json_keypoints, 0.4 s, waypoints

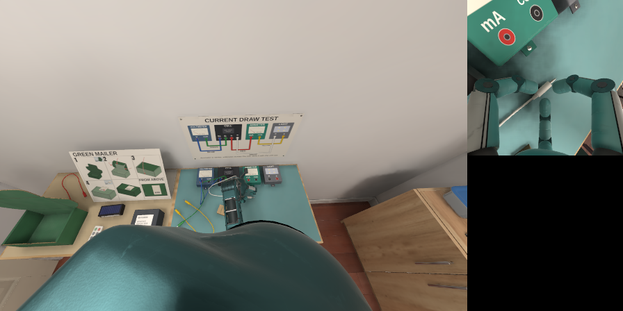R 411 136 23, 24 -47 -85, -58 -77 26, 25, tips 0 -21 136, 18 11 137, -18 10 136. Base. Head 31 54. Camera 92 38 847, 50 30 -81, 52 -85 0
{"arm": {"points": [382.2, 193.3, 125.0, 424.3, 153.9, 17.3, 398.0, 119.1, 29.3], "thumb": [0.0, -20.9, 136.5], "index": [18.4, 10.6, 136.5], "middle": [-17.9, 10.3, 136.0]}, "base": [0.0, 0.0, 0.000], "head": [0.549, 0.949]}

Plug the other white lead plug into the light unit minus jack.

{"arm": {"points": [376.2, 183.5, 107.0, 419.0, 145.0, -0.7, 393.2, 109.5, 11.3], "thumb": [0.0, -20.8, 136.5], "index": [17.9, 10.8, 136.0], "middle": [-17.9, 10.8, 136.2]}, "base": [0.2, 0.0, 0.000], "head": [0.548, 0.949]}
